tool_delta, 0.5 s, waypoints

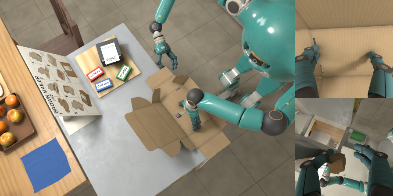R 15 1270 662, 28 45 -85, 77 42 48, 50, tips 0 -34 145, 12 33 147, -12 33 147. L 100 1220 370, -6 100 -4, -49 1 87, 125, tips 0 72 145, 12 -70 147, -12 -71 147. Base. Camera 2018, -8 93 36, 100 8 0

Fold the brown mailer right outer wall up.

R457455494495513489501t500500500i500500500m500500500 L498499511501500501485t500494502i500500500m500510504 B500500500
